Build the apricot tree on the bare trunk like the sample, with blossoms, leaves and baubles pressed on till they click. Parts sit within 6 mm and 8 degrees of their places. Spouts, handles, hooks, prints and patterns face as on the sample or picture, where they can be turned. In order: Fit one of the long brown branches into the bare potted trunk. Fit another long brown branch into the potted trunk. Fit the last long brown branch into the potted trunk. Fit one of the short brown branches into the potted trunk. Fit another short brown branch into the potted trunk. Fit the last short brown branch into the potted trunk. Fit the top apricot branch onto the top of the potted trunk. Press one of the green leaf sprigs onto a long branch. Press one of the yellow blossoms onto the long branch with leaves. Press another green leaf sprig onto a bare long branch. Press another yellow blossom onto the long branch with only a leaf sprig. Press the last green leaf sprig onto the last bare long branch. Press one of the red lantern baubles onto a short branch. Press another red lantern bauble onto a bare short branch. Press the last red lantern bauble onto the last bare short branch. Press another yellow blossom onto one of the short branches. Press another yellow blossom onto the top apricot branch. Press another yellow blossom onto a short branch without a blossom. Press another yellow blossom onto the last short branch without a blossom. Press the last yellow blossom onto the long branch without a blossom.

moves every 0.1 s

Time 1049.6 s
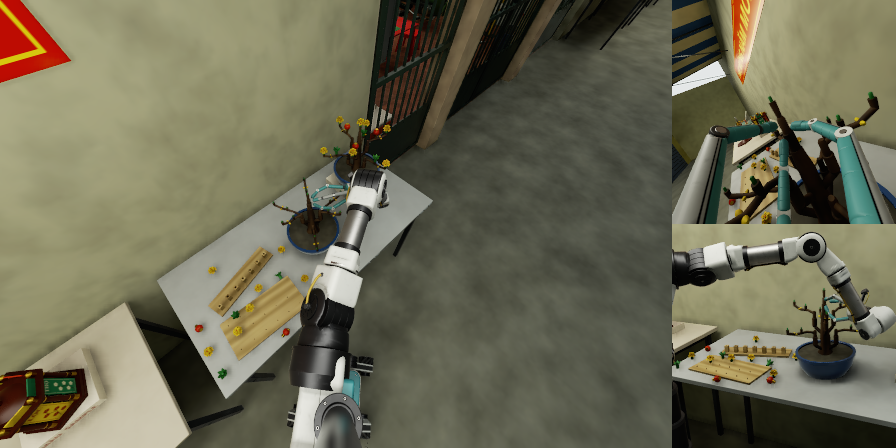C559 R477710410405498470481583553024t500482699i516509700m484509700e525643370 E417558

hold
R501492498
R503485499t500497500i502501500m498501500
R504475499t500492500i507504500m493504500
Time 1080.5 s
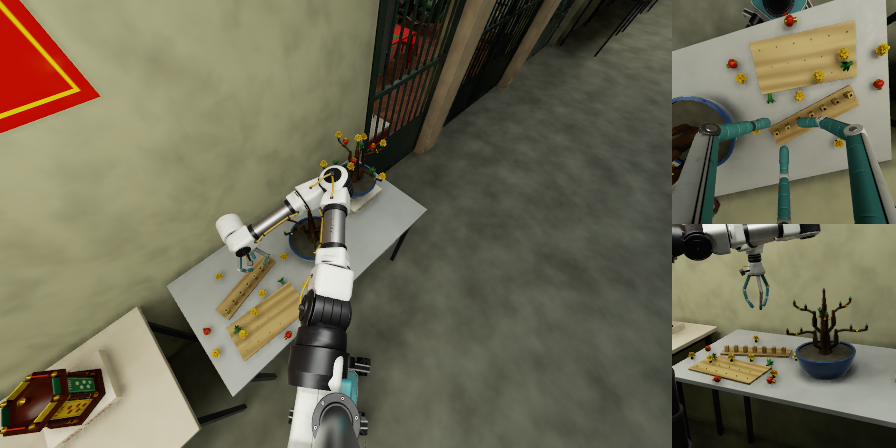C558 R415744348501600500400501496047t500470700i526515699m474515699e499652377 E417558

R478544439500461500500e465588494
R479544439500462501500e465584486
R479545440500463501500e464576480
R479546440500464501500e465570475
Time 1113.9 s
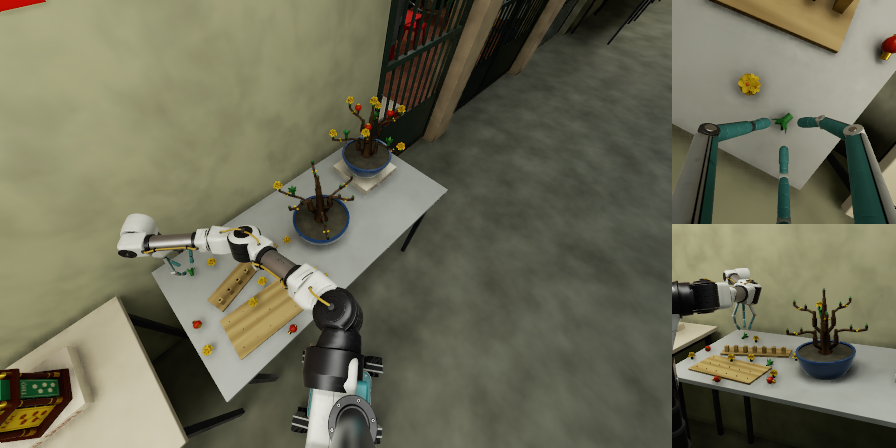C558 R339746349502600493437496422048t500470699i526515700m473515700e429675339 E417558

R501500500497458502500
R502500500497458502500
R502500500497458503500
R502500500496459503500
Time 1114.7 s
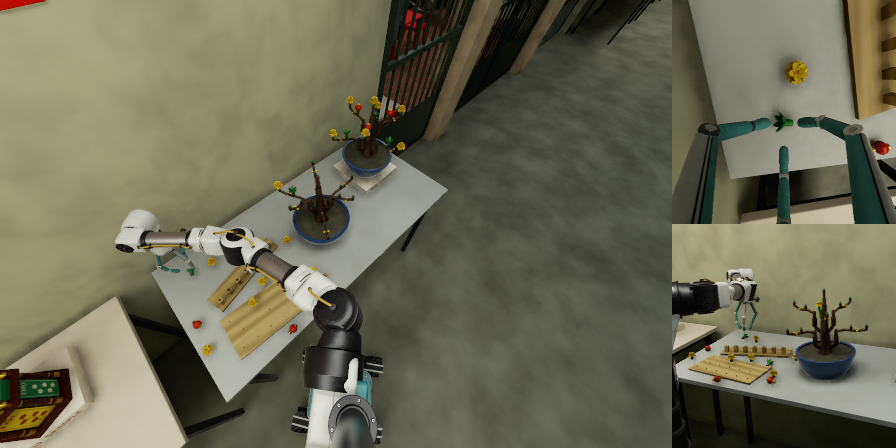C558 R338747350505599488523487404048t500470699i526515700m473515700e426672335 E417558

R502499499499481503500
R502499499499489502500
R502499499
hold
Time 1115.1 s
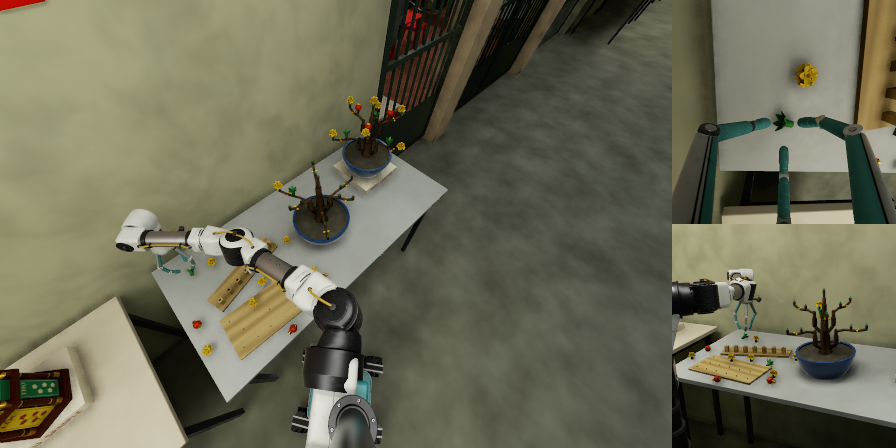C558 R338748350504599487536486408048t500470699i526515700m473515700e425672334 E417558

hold
hold
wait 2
R504498498
R505498497
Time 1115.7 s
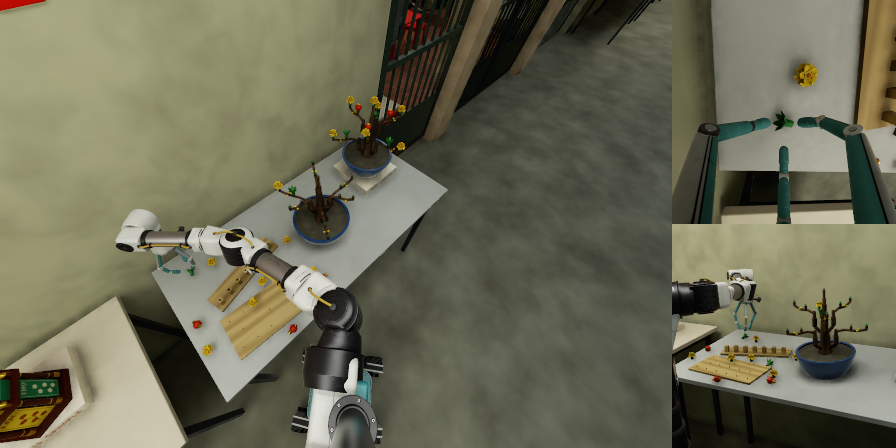C558 R338748350504599487536486408048t500470699i526515700m473515700e425672334 E417558

hold
hold
hold
R502494497
R502491496501499500500
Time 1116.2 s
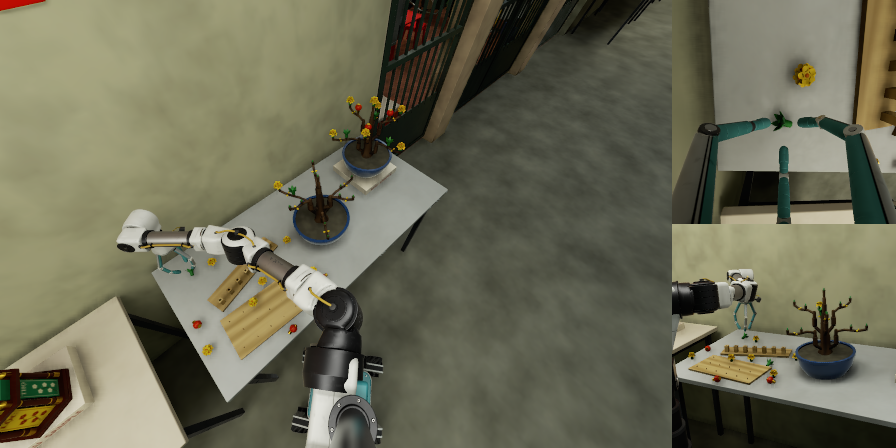C558 R339747350504599487536486408048t500470699i526515700m473515700e426672336 E417558

R502491495502496501500
R503495494504492501500
R503499494506488501500
R502500494508484501500
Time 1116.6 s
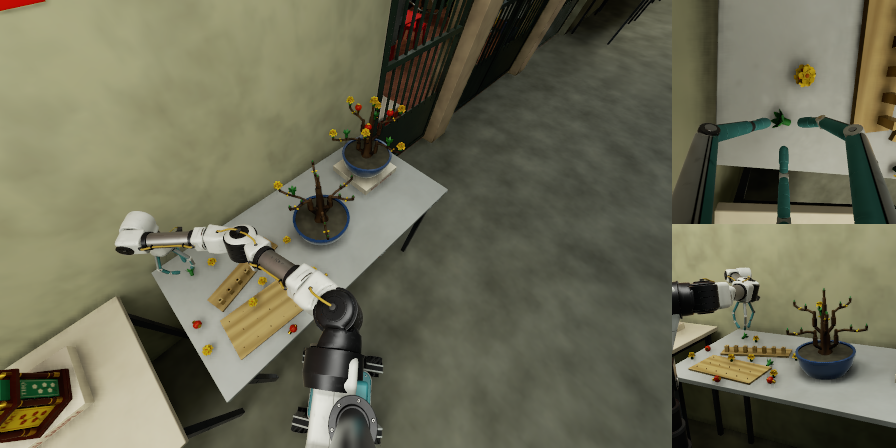C558 R339746349504599490541489409048t500470699i526515700m473515700e428673337 E417558

R502501494509483501500
R502501494509482501500
R502501494509482501500e502501503
R501501494509482500500
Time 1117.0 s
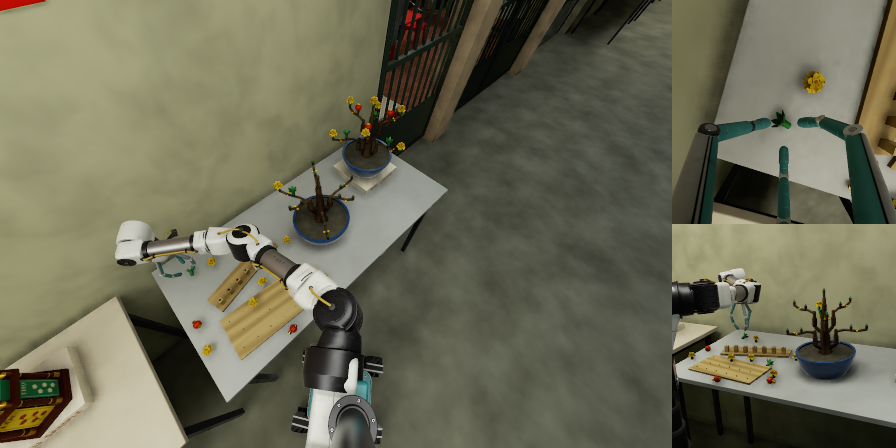C558 R339747348504600502560500420048t500470699i526515700m473515700e429674339 E417558

R501501494508484500500
R501501494507486500500
R502501496505489500500
R502500497504492499500
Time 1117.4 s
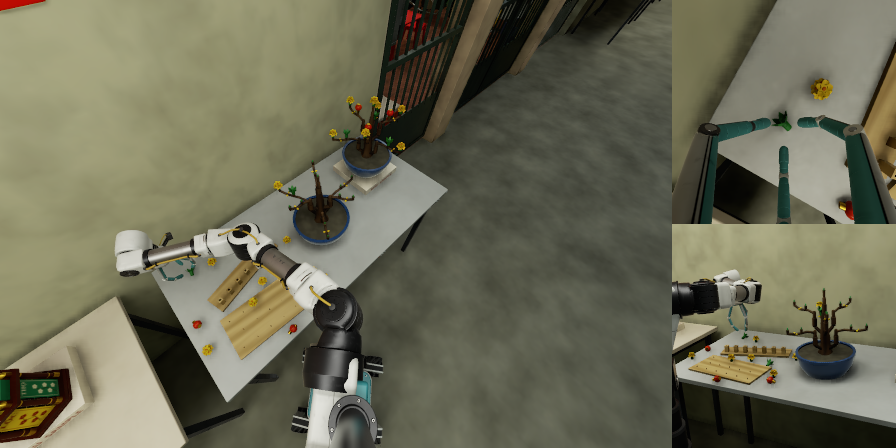C558 R339747347503599512573506432048t500470699i526515700m473515700e430674340 E417558

R502499498503495499500
hold
hold
hold
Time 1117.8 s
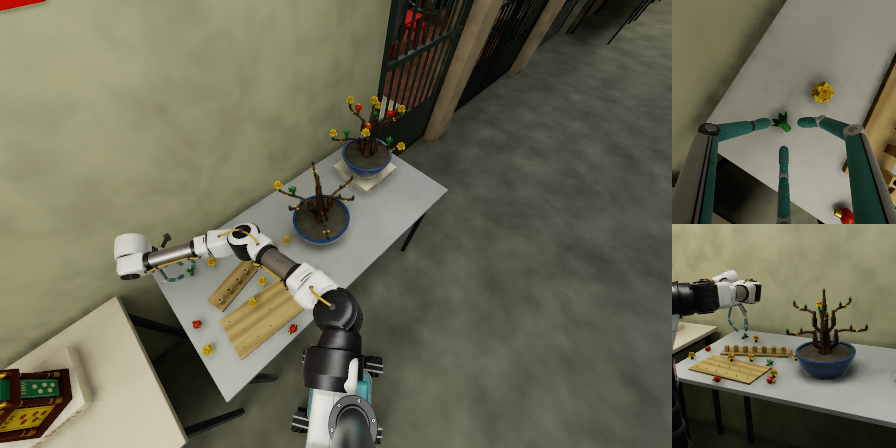C558 R339748347503599514576507436048t500470699i526515700m473515700e430674340 E417558

hold
hold
R500499499
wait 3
R501498499
hold
hold
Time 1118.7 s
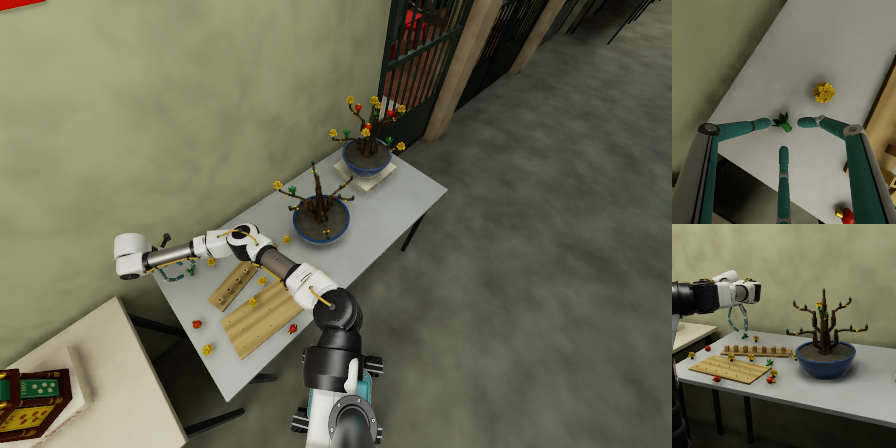C558 R339748347503599514576507435048t500470699i526515700m473515700e429674339 E417558

R501494499
R501490499499501501500
R501491500498505501500
R502495501497509502500
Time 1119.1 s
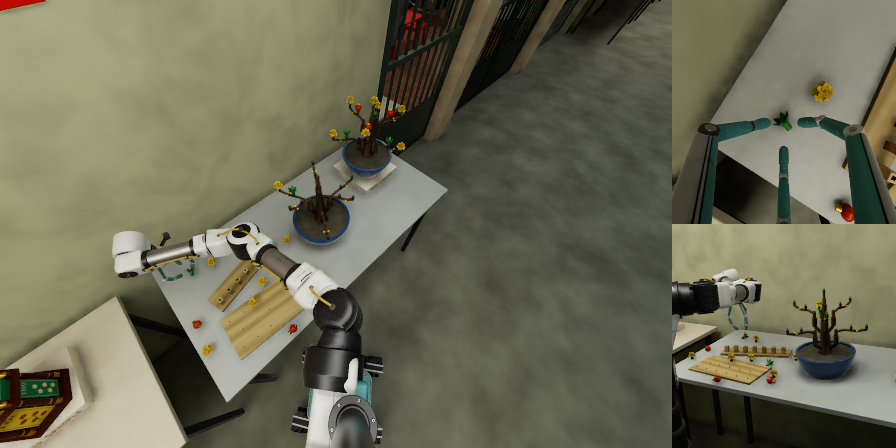C558 R339746347503599513574507433048t500470699i526515700m473515700e430673340 E417558

R502499502496513502500
R502501502495516503500
R502501502494518503500
R502501502494518503500
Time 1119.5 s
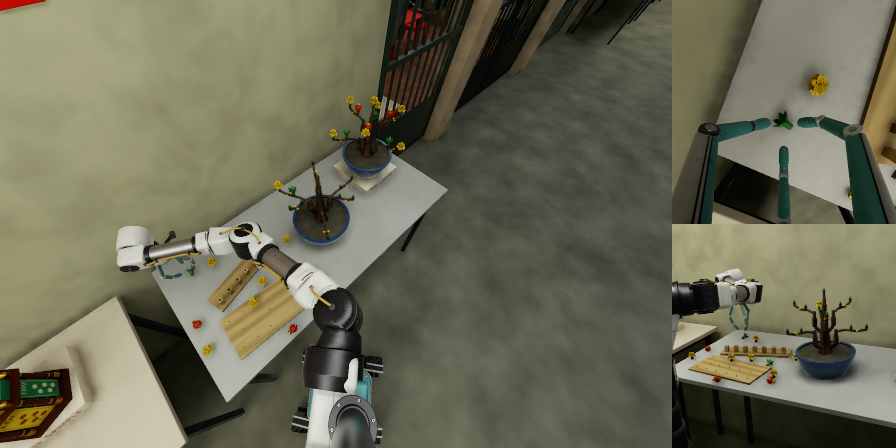C558 R339746348501600506560504420048t500470699i526515700m473515700e431674341 E417558

R502501502495517502500
R502500502496515502500
R502500501496512501500
R501500500497509501500
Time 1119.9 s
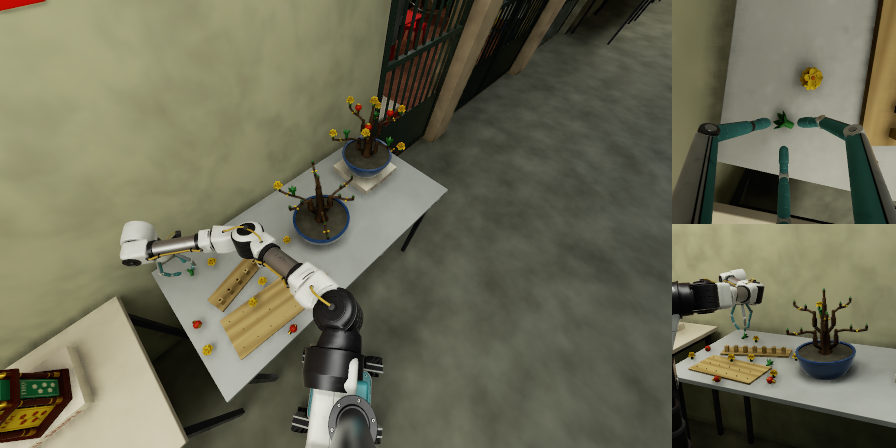C558 R339747348500600501546501411048t500470699i526515700m473515700e432675342 E417558

hold
hold
hold
hold
R503505498501501501500
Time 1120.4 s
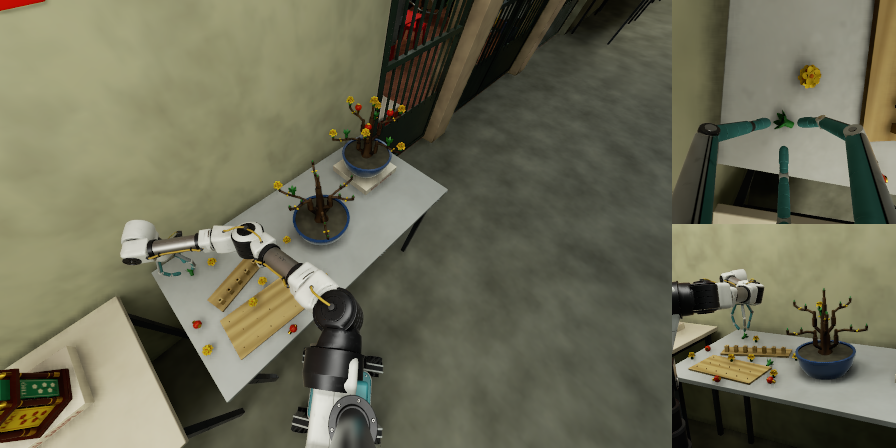C558 R339747348500600500543500410048t500470699i526515700m473515700e432675342 E417558

R504512498502503503500
R504518498
R503520499502502502500e504508501
R502519499
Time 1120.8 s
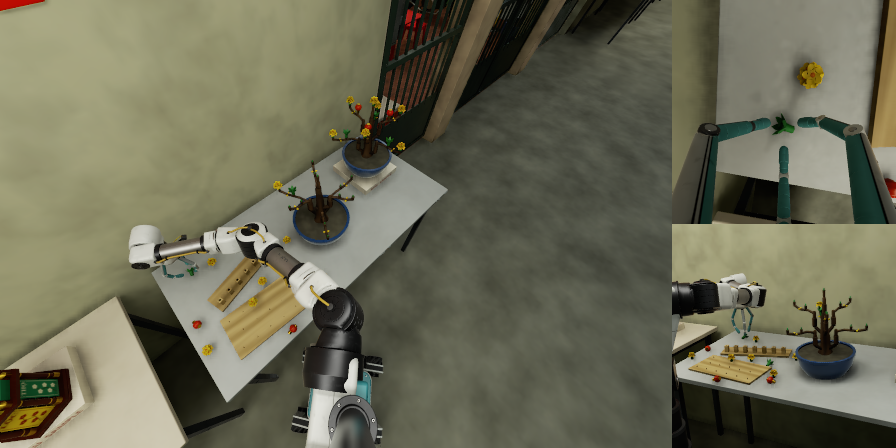C558 R339754348497600502541503409048t500470699i526515700m473515700e434678343 E417558

R501517499t500502500i498499500m502499500
R501512499t500504499i494497498m506497498
R501508499t500501500i498499500m502499500
hold
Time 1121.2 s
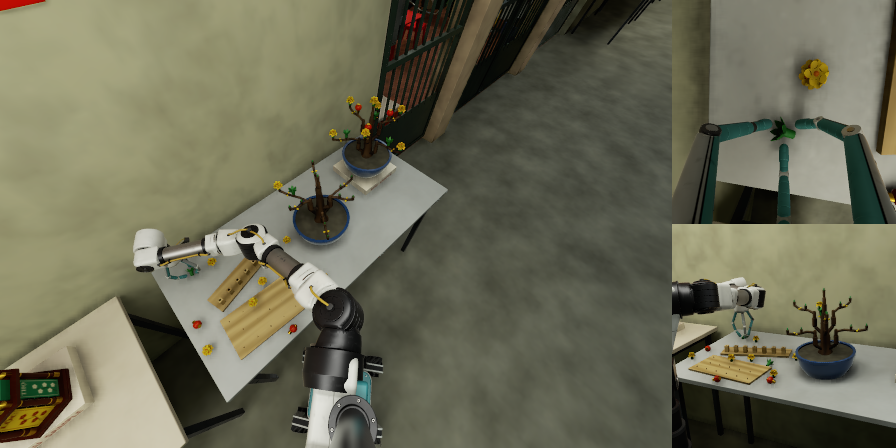C558 R339758348497600502541503409040t500473699i522513699m477513699e434680343 E417558

Rt500499501i502501501
hold
Rt500505500i495497500m505497500
Rt500510500i490494500m510494500
Rt500512500i490494500m511494500
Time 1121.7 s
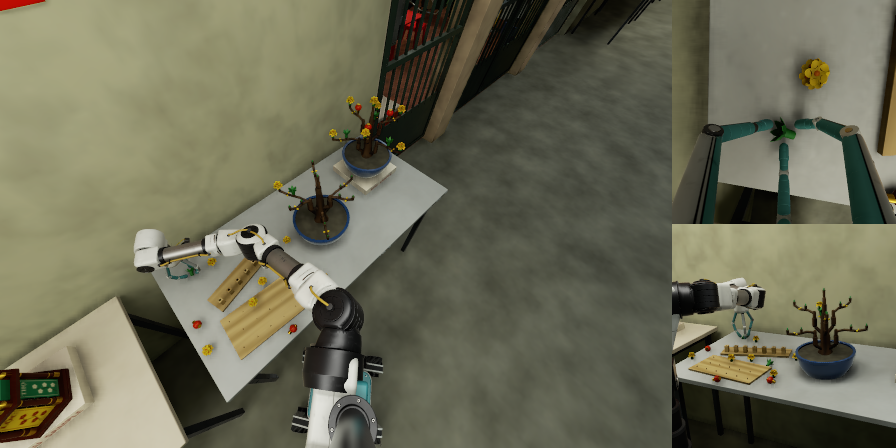C558 R339759348497600502541503409038t500474699i522513700m478512700e434680342 E417558

Rt500512500i490494500m510494500
Rt500503499i496498499m505498499
Rt500506497i491495496m509494496
Rt500510496i486492494m515491493
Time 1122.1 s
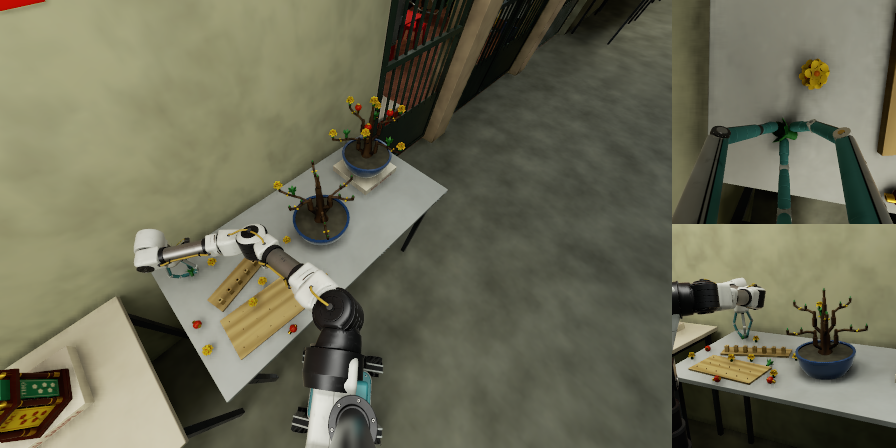C558 R339759348497600502541503409020t500483699i514508700m486508700e434680343 E417558

Rt500511496i486492494
hold
hold
R502491498
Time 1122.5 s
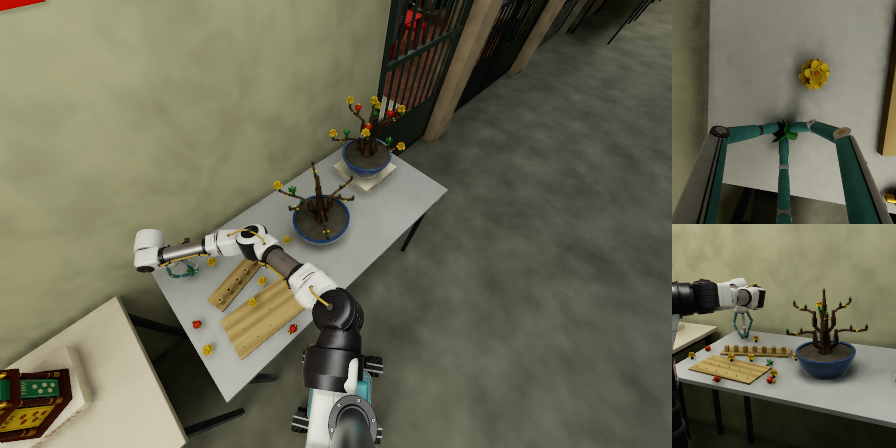C558 R339759348497600502541503409018t500484698i513508699m487507699e434680343 E417558

R502485498502500501500t500509497
R502483497508501504500
R503487496516501507500
R504492493526501510500
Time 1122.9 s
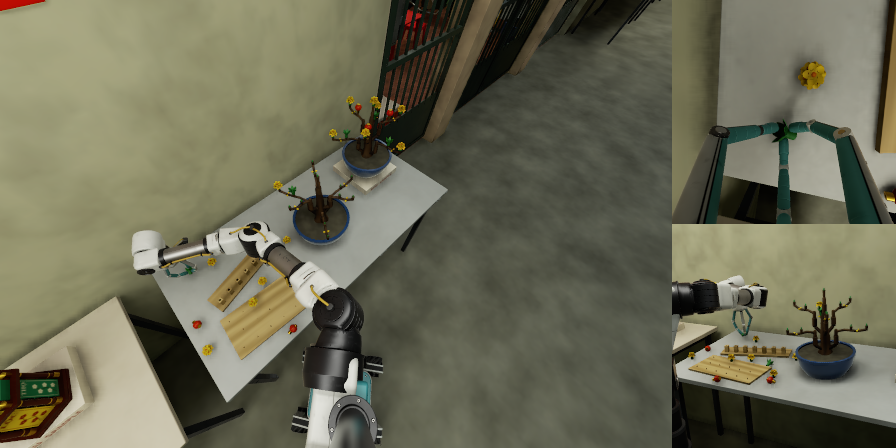C558 R339755348495600507540509409017t500484698i513508699m487507699e436679345 E417558

R504495492533501513500
R504497489536501515500
R504498490537501516500
R504499489537501516500
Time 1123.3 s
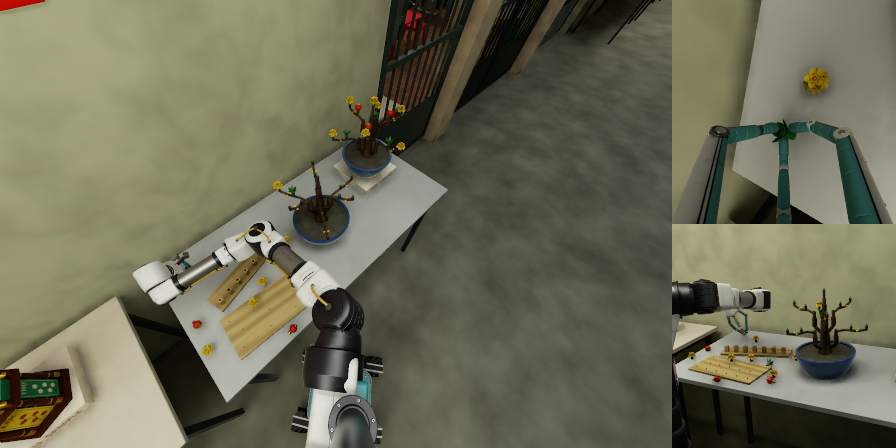C558 R339753349480586547534552421017t500484698i513508699m487507699e440683347 E417558

R504500490537501516500
R504500491535501514500
R504500492531500513500
R503500494524500510500e491514482
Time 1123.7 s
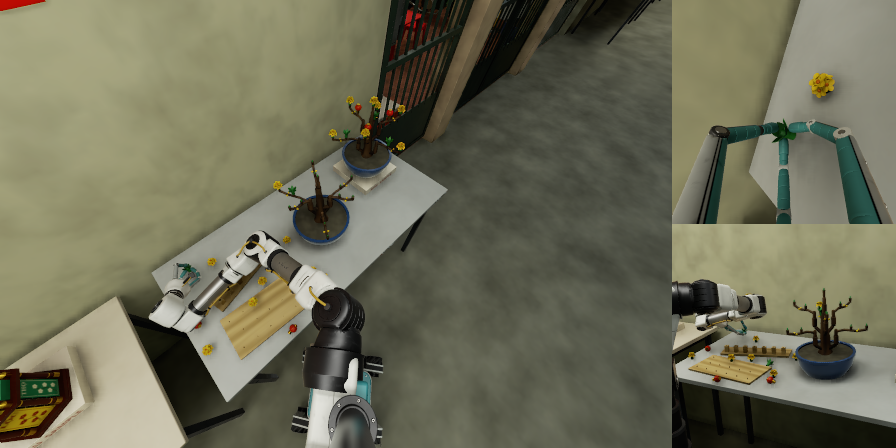C558 R340751348468556577521583449017t500484698i513507698m487507699e437691341 E417558

R503500495518500508500
R502499496511500505500
hold
hold
